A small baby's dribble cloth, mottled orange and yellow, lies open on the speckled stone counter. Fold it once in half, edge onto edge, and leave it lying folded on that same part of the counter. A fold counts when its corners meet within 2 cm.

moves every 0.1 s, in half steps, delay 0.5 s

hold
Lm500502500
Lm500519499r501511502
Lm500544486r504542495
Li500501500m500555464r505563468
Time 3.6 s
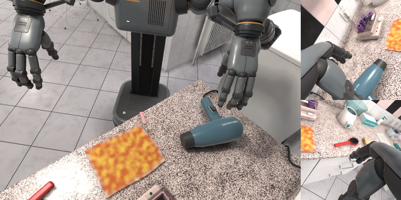C550 R432583347500600499487499401096t517487622i529606624m506607625r482607621e380566435 L555584338499600501513500599096t517513622i529394623m506393625r482393621e615585414

Lm500541457r504551450
Lr501524457
hold
Lm500502494r500501493
Lm500500495r500500495
Rm500498500 Lr500499496
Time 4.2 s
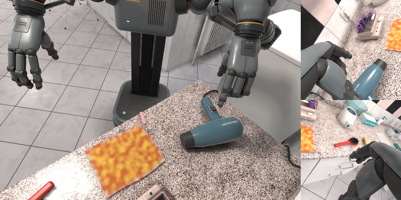C550 R432583347500600499487499401096t517487622i529606624m506607625r482607621e380566435 L555584338499600501513500599073t517513622i529395624m506451592r487456592e615585414

Rm500481499r501490501
Rm500456486r504458495
Ri500499500m500445464r505437468
Rm500459457r504449448
Rr501477454
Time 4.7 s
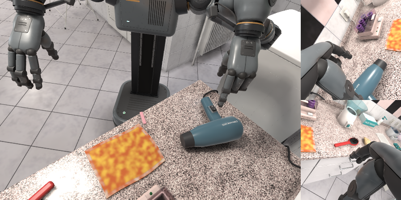C550 R432583347500600499487499401096t517487622i529606624m506607625r482607621e380566435 L555584338499600501513500599071t517513622i529395624m506456576r487461569e615585414

hold
Rm500498494r500500492
Ri500499501m500500495 Li500501501
R510502489500498500500t500506502i499489502 L484502498500498500500t500494502i499511502
R527506471502496499500t500511502i498484502 L457504497502496499500t500489502i498517502
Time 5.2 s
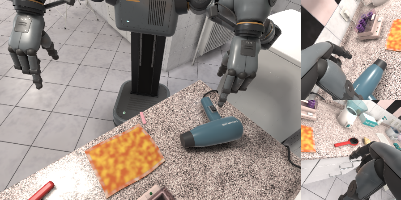C550 R432583347500600499487499401072t517487622i529605624m506546586r487541581e380566435 L555584338499600501513500599071t517513622i529395624m506456575r487460567e615585414

R540514452503492501500t500512501i499487500 L432510494504492500500t500488501
R549522442503490501500t500511500i499491499 L415518491504490500500t500489500i499509499
R554528438503490501500t500510500i499490500 L408524490504490500500t500490499i499509499
R553534440502490499500t500512500i500495500 L409528491504490500500t500488500i500503500
R552542443502490499500t500505500i500495500 L410534493504490500500t500494500i500505500e449488452
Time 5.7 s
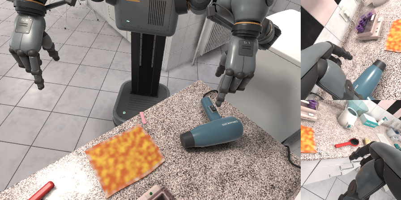C550 R434583346500600499488499401065t517490623i528598625m506544575r487540567e381566434 L552585338499600501512499599064t517510623i528402625m506456575r487460567e615585413

R549548446502490499500t500503500 L414540493504490500500t500495500e452488460
R546554450502490499500t500502500 L419546494505490502500t500497500i500505500r500500499e447506464
R541562454502490499500 L423554492505490502500t501482499i499517498m500500497r500500497
R536568458502490499500t500503500 L429562492504490500500t500501500i500501500m500501500r500500499
R531572465502490499500i500495500 L435570495503490501500t499502500i500495500m500500501r500500501
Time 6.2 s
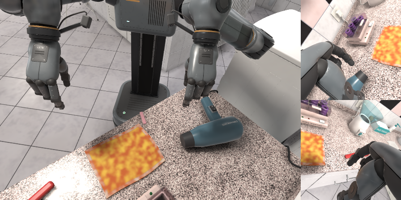C550 R447590330500600503497503400038t517508624i527582625m506544575r487540567e391570418 L528591336500600506503494600038t517491623i527417625m506456575r487460567e601585399

R523574473503490501500t500510499i499488498m500500497r500500498 L448572496503490501500t499507500
R517570479503490501500t500501500i500498500m500499500r500501500 L462572497504490500500
R512560488502490499500i501505500m500500501r500500501 L475562498504492500500i500499500
R506546493 L486550497
R504530498 L494532501501498502500
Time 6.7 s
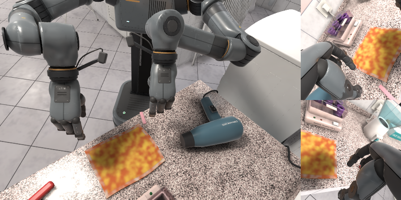C550 R459607317499600507507507400034t517511624i527580625m506544575r487540567e403576408 L507606335499599511493489599025t517483623i526426625m506457574r487460565e586586389

L498512501
hold
hold
hold
hold
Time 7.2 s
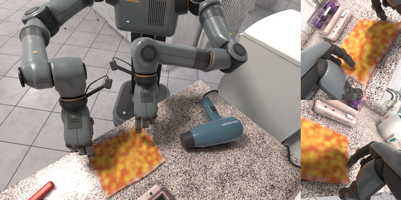C550 R462623312499600509514509401032t517513624i527580625m506544575r487540567e409583405 L499623334499599514486486598033t517487623i527420625m506456575r487460567e578594388

R498502501500498500500 L501504502
R497518503 L495518504
R495530504 L489530505
R497530503 L493530503
R499524503 L499522503
R499518503 L501516502
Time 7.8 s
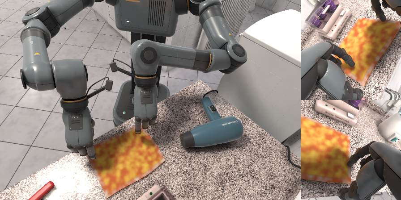C550 R462624313499600509514509401033t517513624i527580625m506544575r487540567e409583405 L498623334498599514486486598033t517487623i527420625m506456575r487460567e578595388

Ri500500501 L500512500
R499514503i500500501 L499510498
R501512502 L499510498
R500510500
R500510500 L500506500
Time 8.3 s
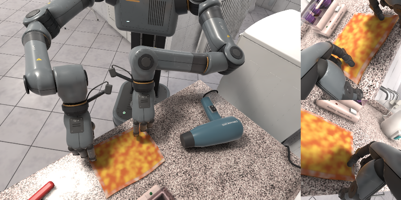C550 R462629313499600507515507401032t517513624i527580624m506544575r487540567e408586406 L497630335498599514486486598033t517487623i527420625m506456575r487460567e577597389

hold
hold
R497510503 L498506501
R491506510505500502500i500501501 L489506509504500498500i500499501
R482504519 L480506519
